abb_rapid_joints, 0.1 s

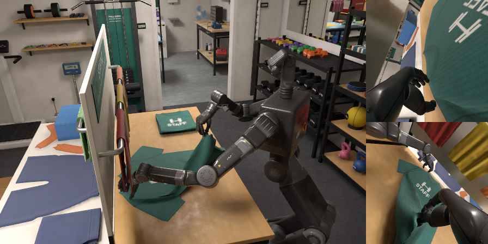R joints 59 3 -53 105 50 -92 14, 395 115 1023, 0 0 -100, 46 89 0, 0, tips 15 38 125, 21 51 126, 8 50 126, -12 47 122, -27 49 110. L joints 36 46 -10 52 61 -49 -59, 571 578 833, 20 32 -93, -90 43 -5, 49, tips 15 -15 124, 21 -79 125, 4 -79 126, -12 -80 122, -27 -82 109. Torso joints 327. Base. Camera -391 1380 1837, 53 -72 -44, -81 -58 -3
T_ROB_R: MoveAbsJ [58.6,3.3,-52.6,104.8,49.8,-91.6,13.8], vmax, fine, tool0;
T_ROB_R: g_MoveTo 0.0;
T_ROB_R: Set_thumb [15.3,38.1,125.0];
T_ROB_R: Set_index [21.3,50.8,125.8];
T_ROB_R: Set_middle [8.3,50.5,125.8];
T_ROB_R: Set_ring [-12.4,47.3,122.0];
T_ROB_R: Set_little [-27.1,49.0,109.6];
T_ROB_L: MoveAbsJ [35.6,45.7,-10.2,52.4,61.1,-48.9,-58.9], vmax, fine, tool0;
T_ROB_L: g_MoveTo 49.5;
T_ROB_L: Set_thumb [15.2,-14.8,124.1];
T_ROB_L: Set_index [21.0,-79.2,125.1];
T_ROB_L: Set_middle [4.0,-79.4,125.5];
T_ROB_L: Set_ring [-12.4,-80.0,121.6];
T_ROB_L: Set_little [-27.2,-82.4,109.4];
Set_torso [327.5];
Set_base [0.0,0.0,0.0];

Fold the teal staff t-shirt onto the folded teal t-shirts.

T_ROB_R: Set_thumb [21.8,83.0,97.6];
T_ROB_R: Set_index [18.5,25.2,112.6];
T_ROB_R: Set_middle [4.6,37.4,118.5];
T_ROB_R: Set_ring [-12.4,47.7,122.0];
T_ROB_R: Set_little [-27.5,49.4,109.5];
T_ROB_L: MoveAbsJ [35.7,44.9,-10.3,50.7,61.4,-47.7,-60.4], vmax, fine, tool0;
T_ROB_L: Set_thumb [15.5,-14.6,123.8];
T_ROB_L: Set_index [20.9,-79.4,125.1];
T_ROB_L: Set_middle [4.1,-79.3,124.8];
T_ROB_L: Set_ring [-12.5,-79.8,121.6];
T_ROB_L: Set_little [-27.1,-82.2,109.4];
Set_base [0.1,0.1,0.0];
